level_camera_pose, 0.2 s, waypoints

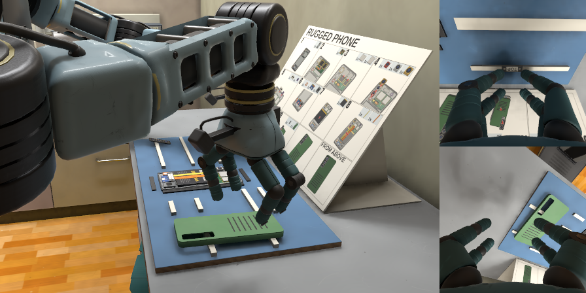R 43 268 485, 3 100 4, -70 0 72, 63, tips 19 -40 123, 19 39 123, -19 40 123, -19 -39 122. L 75 341 943, 14 99 4, -25 0 97, 25, tips 18 20 131, 19 -21 131, -19 -21 131, -19 20 131. Base. Camera 384, 1 36 93, 100 -2 0
R511567371503600504430500572063t500500500i500500500m500500500r500500500 L519585486514599504475500597025t500500500i500500500m500500500r500500500 B500500500

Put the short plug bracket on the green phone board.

L519587486514599504475500597026
